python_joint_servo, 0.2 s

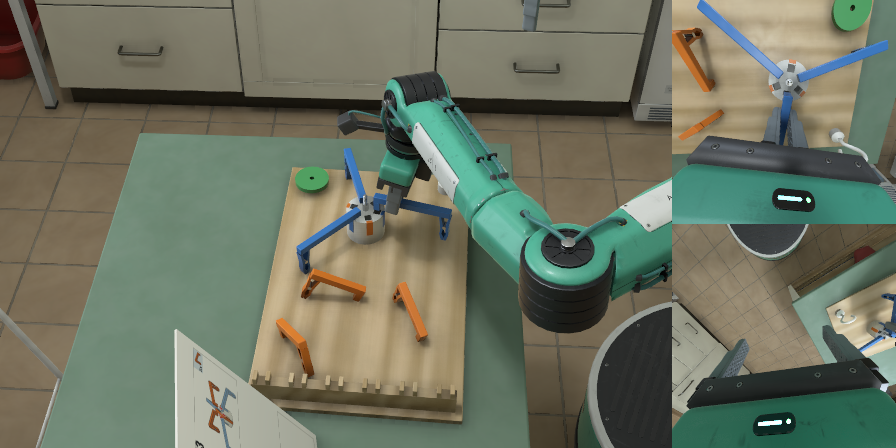R joints 106 17 -85 100 -73 96 -95, 497 20 1118, 0 0 -100, 0 100 0, 110. L joints 85 58 -89 103 80 -83 -129, 608 342 928, 14 2 -99, 11 -99 -1, 11. Torso joints 613. Camera 193 1358 2032, 31 -62 -72, -90 -42 -3
right.servo_j([1.854, 0.292, -1.490, 1.753, -1.275, 1.678, -1.654])
right.gripper.move(0.110)
left.servo_j([1.481, 1.019, -1.545, 1.792, 1.396, -1.446, -2.249])
left.gripper.move(0.011)
torso.move(0.613)

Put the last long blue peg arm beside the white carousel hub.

left.servo_j([1.477, 1.018, -1.546, 1.789, 1.393, -1.441, -2.251])
left.gripper.move(0.000)
